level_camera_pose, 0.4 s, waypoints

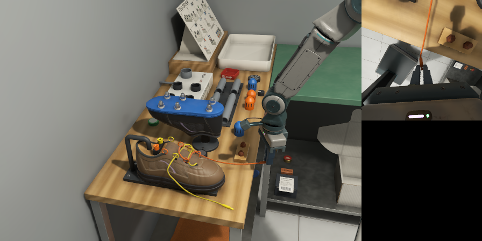R 238 737 867, -2 100 1, -14 -1 99, 7. Camera 786, -4 55 84, 100 6 0
R560684467498600501486499599007

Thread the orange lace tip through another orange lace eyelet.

R540690466500600500494500600000
